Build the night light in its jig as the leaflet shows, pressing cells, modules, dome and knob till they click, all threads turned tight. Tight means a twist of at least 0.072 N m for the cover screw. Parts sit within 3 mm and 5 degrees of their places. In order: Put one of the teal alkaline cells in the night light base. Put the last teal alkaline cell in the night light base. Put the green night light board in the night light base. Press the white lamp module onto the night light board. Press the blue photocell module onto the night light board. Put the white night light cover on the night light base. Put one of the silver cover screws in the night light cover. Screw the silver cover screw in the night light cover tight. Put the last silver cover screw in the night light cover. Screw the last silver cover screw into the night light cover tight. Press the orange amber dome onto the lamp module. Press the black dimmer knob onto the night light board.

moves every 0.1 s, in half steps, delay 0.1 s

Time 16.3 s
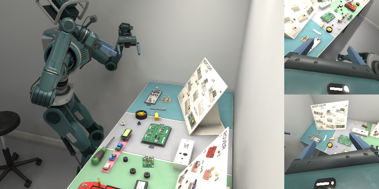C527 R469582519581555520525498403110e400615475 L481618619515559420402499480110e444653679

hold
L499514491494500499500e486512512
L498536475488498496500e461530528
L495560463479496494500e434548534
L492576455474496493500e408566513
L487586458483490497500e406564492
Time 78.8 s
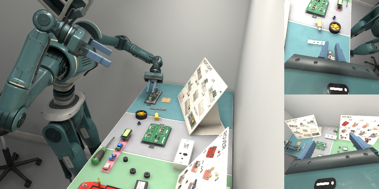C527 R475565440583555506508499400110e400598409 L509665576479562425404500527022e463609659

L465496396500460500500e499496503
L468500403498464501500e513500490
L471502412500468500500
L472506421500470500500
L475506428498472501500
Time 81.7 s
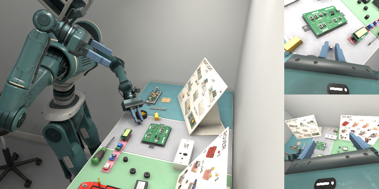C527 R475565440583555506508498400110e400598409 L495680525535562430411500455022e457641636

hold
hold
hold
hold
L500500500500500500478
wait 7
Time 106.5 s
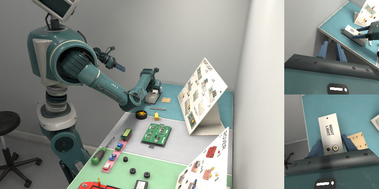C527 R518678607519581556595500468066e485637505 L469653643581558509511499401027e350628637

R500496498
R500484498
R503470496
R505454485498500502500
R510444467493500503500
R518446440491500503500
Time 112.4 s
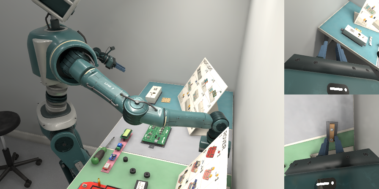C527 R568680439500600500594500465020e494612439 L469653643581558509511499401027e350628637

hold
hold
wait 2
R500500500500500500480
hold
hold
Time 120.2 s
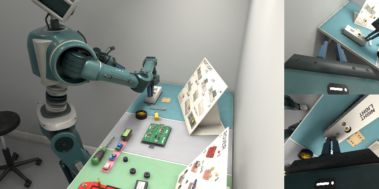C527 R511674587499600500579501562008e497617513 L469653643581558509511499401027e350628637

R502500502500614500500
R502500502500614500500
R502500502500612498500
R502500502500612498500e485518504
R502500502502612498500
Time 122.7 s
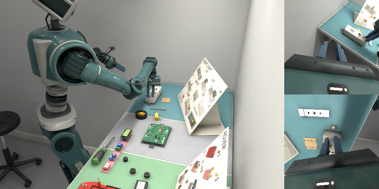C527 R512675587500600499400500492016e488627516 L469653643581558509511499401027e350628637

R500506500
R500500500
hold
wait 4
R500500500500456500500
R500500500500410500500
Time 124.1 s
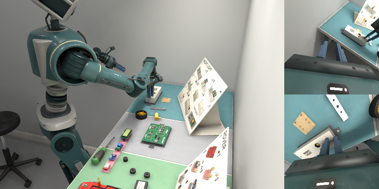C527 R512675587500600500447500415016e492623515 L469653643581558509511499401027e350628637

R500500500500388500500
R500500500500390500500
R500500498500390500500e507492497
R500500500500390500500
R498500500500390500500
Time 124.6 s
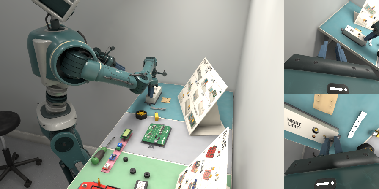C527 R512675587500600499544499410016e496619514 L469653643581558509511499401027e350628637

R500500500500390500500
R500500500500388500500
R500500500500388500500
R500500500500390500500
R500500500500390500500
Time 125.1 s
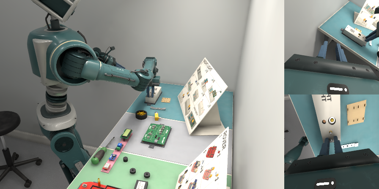C527 R512675587500600499600500491016e498615513 L469653643581558509511499401027e350628637

R500500500500390500500
R500500500500388500500
R500500500500388500500
R500500500500390500500e502494500
R500498500500390500500
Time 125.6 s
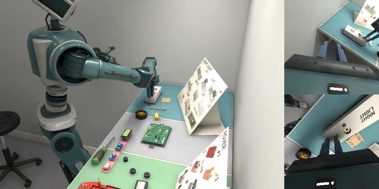C527 R512675587500600500560500580016e500611513 L469653643581558509511499401027e350628637

R500500500500388500500
R500500500500388500500
R500500500500390500500
R500498500500390500500
R500500500498390500500
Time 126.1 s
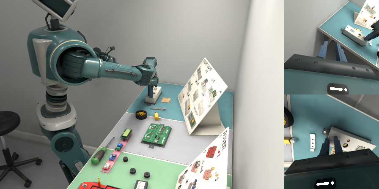C527 R512675587500600500464500593016e501608513 L469653643581558509511499401027e350628637

R500500500498396500500
R498500500500434500500
hold
R500500500500496500500
hold
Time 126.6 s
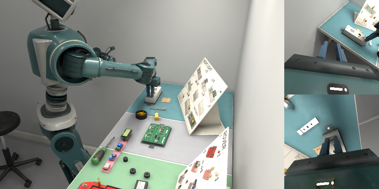C527 R511675587500600500412500548016e501606513 L469653643581558509511499401027e350628637

hold
R500500500500546500484
R500500500500590500500e496514499
R500500500500608500500
R500500500500610500500
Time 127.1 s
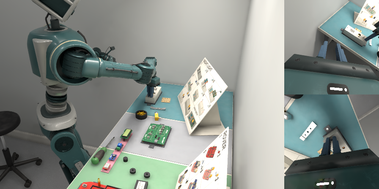C527 R512675587500600499431501573008e501607513 L469653643581558509511499401027e350628637

R500500500500610500500
R500500500500610500500
R500500500500608500500
R500500500500610500500
R500500500500610500500
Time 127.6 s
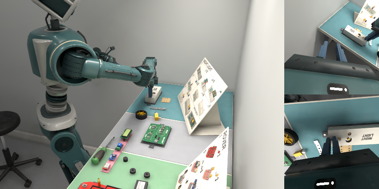C527 R511675587500600499525501597008e500610513 L469653643581558509511499401027e350628637

R500500502500610500500e492518499
R500500502500610500500
R502500502500610498500
R502500502502608498500
R502500502502608498500
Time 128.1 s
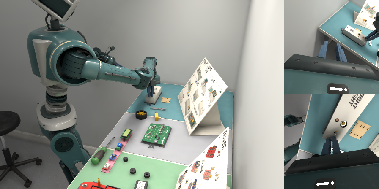C527 R511675586500600499595501530008e499613513 L469653643581558509511499401027e350628637

R502500502500610500500
R502500502500610500500
R502502502500610498500
R502502502502610498500e490520500
R504500503502610498500
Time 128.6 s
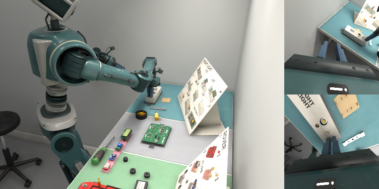C527 R511675586500600499577500436008e497616513 L469653643581558509511499401027e350628637

R504500503500610500500
R504500503500610500500
R504502503500610498500
R504502503500610498500e485520504
R504502501500610498500
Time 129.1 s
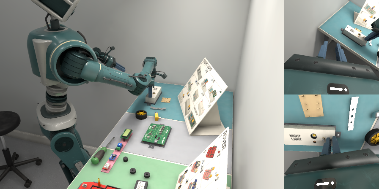C527 R511675587499600499486499401008e494621514 L469653643581558509511499401027e350628637

R504500501500610498500
R504500501500610500500
R504500501500610500500
R502502500500602498500
R502502500500564498500
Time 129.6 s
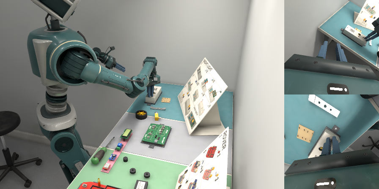C527 R511675587499600499409499459008e490625515 L469653643581558509511499401027e350628637

R502500500500524498500
hold
R502500498500500500500
R502500498502492500510
R502500500500454500508
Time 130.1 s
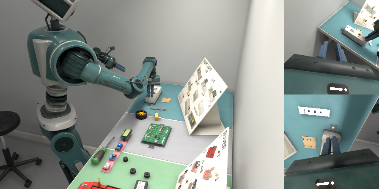C527 R511675587500600499401500487008e489626516 L469653643581558509511499401027e350628637

R500500500500414500500e509490497
R500500500500394500500
R500500500500390500500
R500500500500390500500
R500500500500390500500
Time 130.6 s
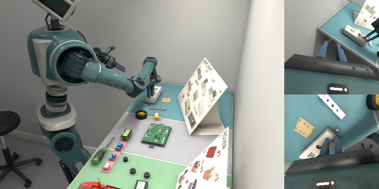C527 R512675587500600499434499425016e492623515 L469653643581558509511499401027e350628637

R500500500500390500500
R500500500500388500500
R498500500500390500500
R500500500500390500500
R500500500500390500500e507490497
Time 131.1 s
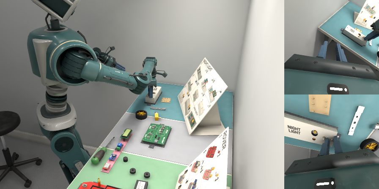C527 R512675587500600499530499405016e496618514 L469653643581558509511499401027e350628637

R500500500500390500500
R498500500500390500500
R500500500500390500500
R500500500500390500500
R500500500500390500500
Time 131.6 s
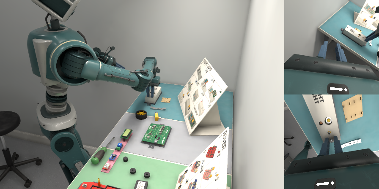C527 R511675587500600499597500474016e498615513 L469653643581558509511499401027e350628637

R500500500500390500500
R500500500500390502500
R500500500500390500500
R500500500500388500500e502494500
R500498500500390500500
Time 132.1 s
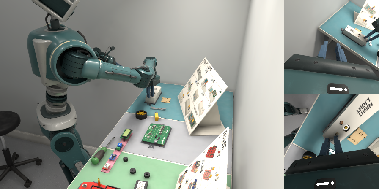C527 R512675587500600500573500568016e500611513 L469653643581558509511499401027e350628637

R500500500500390500500
R500500500500390500500
R500500500500390500500
R500500500500390500500
R500500500500388500500
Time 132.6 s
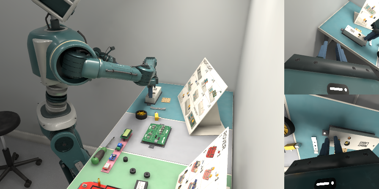C527 R512675587500600500481500598016e501608513 L469653643581558509511499401027e350628637

R500498500500390500500
R500498500500398500500
R500500500500434500500
hold
hold
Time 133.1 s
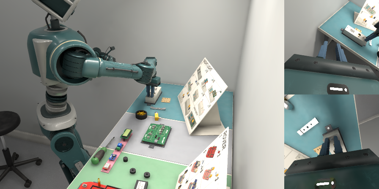C527 R512675587500600500412500547016e501606513 L469653643581558509511499401027e350628637

R500500500500500500500
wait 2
R500500500500546500484
R500500500500590500500
R500500500500608500500e496516499
R500500500500610500500
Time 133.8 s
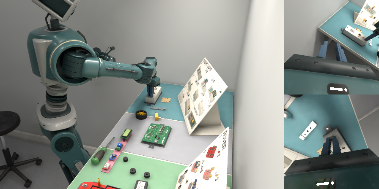C527 R512675587500600500430500571008e501606513 L469653643581558509511499401027e350628637

R500500500500612500500
R500500500500610500500
R500500502500610500500
R500500502500610500500
R500500500500610500500
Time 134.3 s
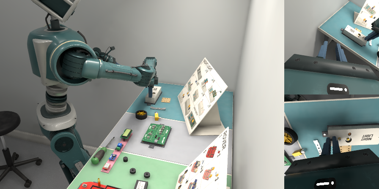C527 R512675587500600500523500597008e500609513 L469653643581558509511499401027e350628637

R500500500500610500500
R500500502500610500500e492518501
R500500502500612500500
R502502502502612500500
R502502502502610500500
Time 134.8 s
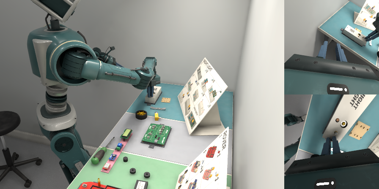C527 R511675586500600499595500532008e499613513 L469653643581558509511499401027e350628637

R502500502500610500500
R502500502500610500500
R502500502500610498500
R502502502500610498500
R504500503500610498500e487520504
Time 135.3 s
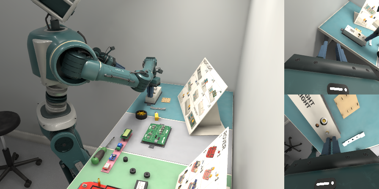C527 R511675586500600499577500437008e497616513 L469653643581558509511499401027e350628637

R504500503500610498500
R504500503500612498500
R504500503500612498500
R504500501502610500500
R504500501502610500500
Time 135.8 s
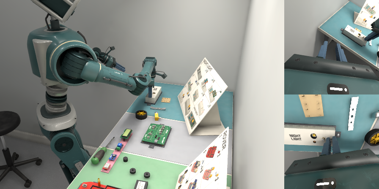C527 R511675587500600499487499401008e494621514 L469653643581558509511499401027e350628637

R504502501500610498500
R502502500498610498500
R502502500500612500500e481520507
R502502500502604500500
R502502500500566500500
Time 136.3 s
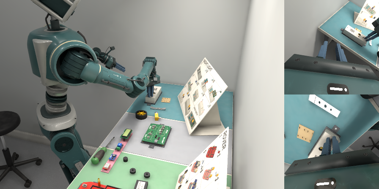C527 R511675587500600499409500459008e491625515 L469653643581558509511499401027e350628637

hold
R502500498500504500500
hold
hold
R502502500500454498510
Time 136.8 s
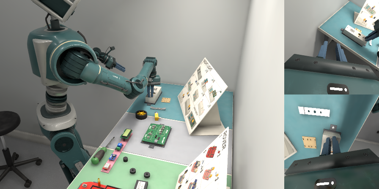C527 R511675587499600500401499487008e489626516 L469653643581558509511499401027e350628637

R502502500500410498508
R500500500500390500500
R498500498498390500500
R500500500500390500500
R500500500500390500500
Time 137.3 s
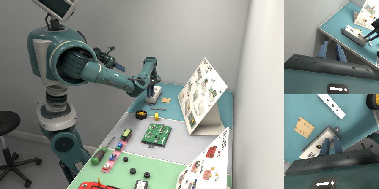C527 R511675587500600499434500425016e492623514 L469653643581558509511499401027e350628637

R500500500500390500500e509488497
R500500500500390500500
R500500500500390500500
R500500500500388500500
R500500500500390500500
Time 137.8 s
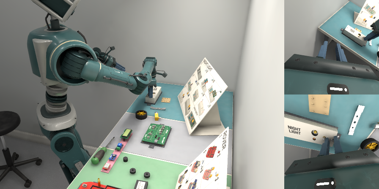C527 R512675587500600499529499404016e495619514 L469653643581558509511499401027e350628637

R500500500500390500500
R500500500500390500500
R500500500500390500500
R500500500500390500500
R500500500500390500500e504492499
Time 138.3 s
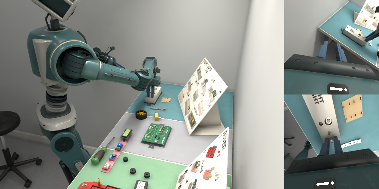C527 R512675587500600500597500474016e498614513 L469653643581558509511499401027e350628637

R500500500500388500500
R498500500500390500500
R500500500500390500500
R500500500500390500500
R500500500500390500500
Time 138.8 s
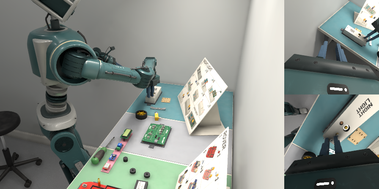C527 R511675587500600500573500568016e500611513 L469653643581558509511499401027e350628637

R500498500500390500500
R502498500500390500500
R500500500500388500500
R498500500498390500500
R500500500500390500500
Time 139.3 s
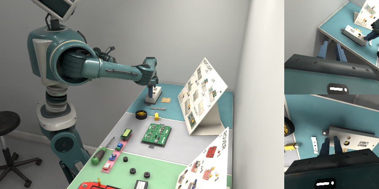C527 R512675587500600500480500598016e501608513 L469653643581558509511499401027e350628637

R500500500500390500500e500500498
R500500500500398500500
R500500500500434500500
R500500500
R500500500500496500500
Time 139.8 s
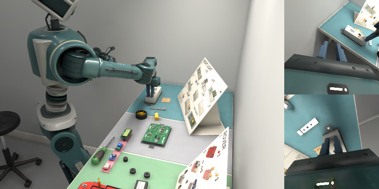C527 R512675587500600500412500547016e501607513 L469653643581558509511499401027e350628637

hold
hold
R500500500500546500484
R500500500500590500500
R500500500500608500500
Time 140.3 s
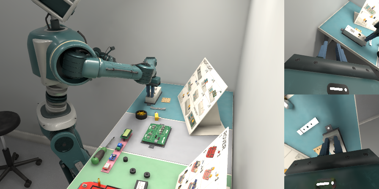C527 R512675587500600500417500556015e501607513 L469653643581558509511499401027e350628637

R500500500500610500500
R500500500500612500500
R500500500500610500500
R500500500500610500500
R500500502500610500500
